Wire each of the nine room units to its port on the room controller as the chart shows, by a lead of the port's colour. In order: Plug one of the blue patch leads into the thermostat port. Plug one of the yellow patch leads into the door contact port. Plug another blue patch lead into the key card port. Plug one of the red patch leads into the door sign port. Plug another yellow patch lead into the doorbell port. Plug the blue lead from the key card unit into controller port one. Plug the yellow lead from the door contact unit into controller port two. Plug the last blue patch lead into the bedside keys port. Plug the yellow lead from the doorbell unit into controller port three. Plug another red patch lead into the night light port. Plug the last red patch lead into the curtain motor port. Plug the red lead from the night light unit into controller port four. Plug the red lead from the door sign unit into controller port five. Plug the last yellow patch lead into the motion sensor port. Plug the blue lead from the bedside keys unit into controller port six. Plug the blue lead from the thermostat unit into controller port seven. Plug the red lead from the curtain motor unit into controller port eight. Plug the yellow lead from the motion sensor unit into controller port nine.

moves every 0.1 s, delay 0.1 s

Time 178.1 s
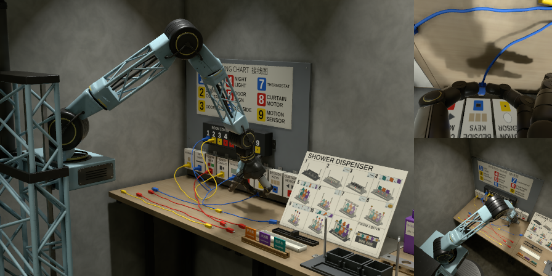C511 R555657781528591531431497572011t500480657i530623658m500515660r470625656e481502715

R506499505
R512498509500501500500
R515499513500501501500
R516499514
R516499513501501500500
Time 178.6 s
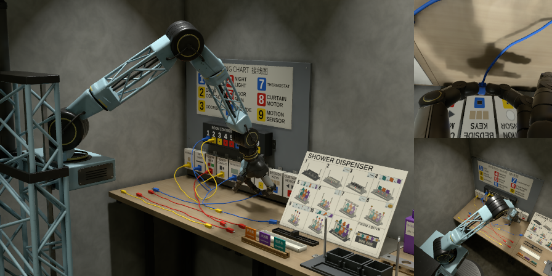C511 R561656785528591530432496573011t500480657i530621660m500515660r470625656e484505717

R516498513
R512498510500501500500
R508499507
R504500504501501499500
R502500502502502498500
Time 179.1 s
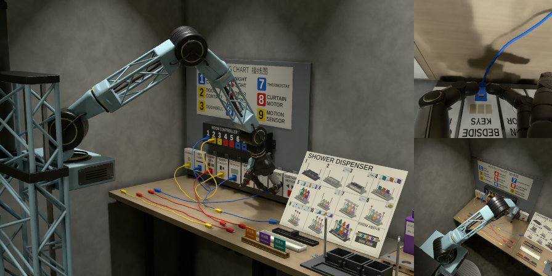C511 R567656790528591531433496574011t500480657i530621660m500515660r470625656e485508720

R501500501500501500500
R502498502498500502500
R502499501498498502500
R502500501500497500500
R503500501
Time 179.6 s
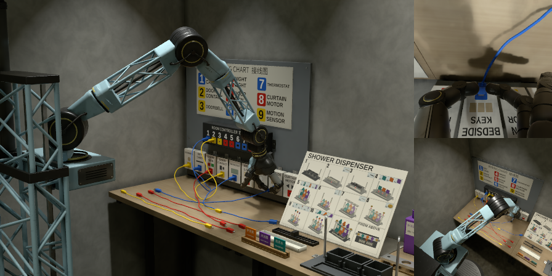C511 R567656791527592530432496574011t500481657i530621660m500515660r470625656e486509720

R502500502501501499500
hold
hold
R502500501
hold
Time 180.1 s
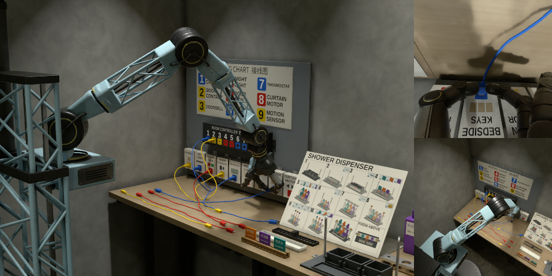C511 R568656791528591531433496574011t500481657i530621660m500515660r470625656e486509720

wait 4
R502500502
hold
R503501503
R504501503
R503501503
R503501504
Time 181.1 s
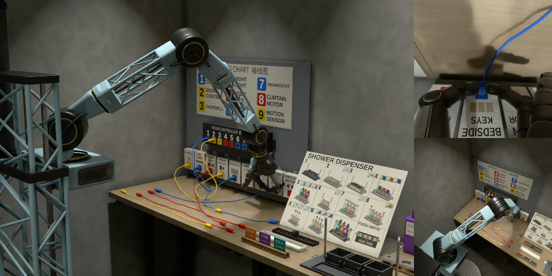C511 R568656791528591531433496574011t500481657i530621660m500515659r470625656e486509720

R504501504
R504501504
R505501504i500506495r500502499
R506502505r500502498
Ri500506495r500502498
